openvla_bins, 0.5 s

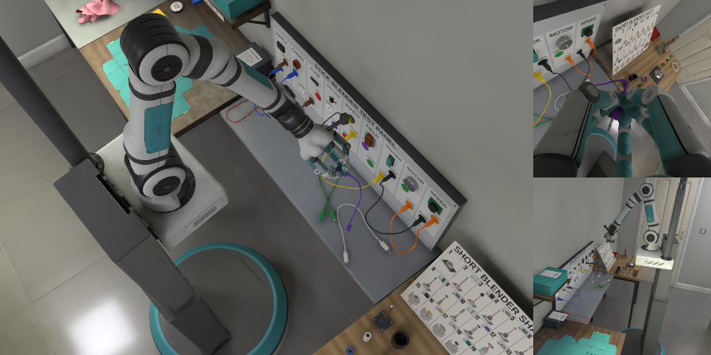R 195 -19 1350, 67 66 35, -69 73 -5, 7, tips 0 -10 142, 7 -3 140, 5 8 141, -5 13 143, -12 -9 143. Base. Camera 1692, -7 -45 -89

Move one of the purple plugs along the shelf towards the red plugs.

114 110 137 128 128 128 0 128 128 128 128 128 128 128 128 128 128 128 128 128 128 128 128 128 128
